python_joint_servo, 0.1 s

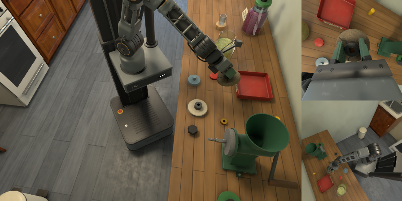R joints -34 10 115 51 22 82, 447 325 215, 36 59 -73, 93 -14 34, 38. Torso joints 511. Base. Camera 836 -194 890, -51 18 -84, 41 91 -5
arm.servo_j([-0.591, 0.173, 2.015, 0.896, 0.379, 1.438])
arm.gripper.move(0.038)
torso.move(0.511)
base.move(0.000, 0.000, 0.000)

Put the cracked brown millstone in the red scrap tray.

arm.servo_j([-0.689, 0.301, 1.883, 0.667, 0.353, 1.809])
arm.gripper.move(0.028)
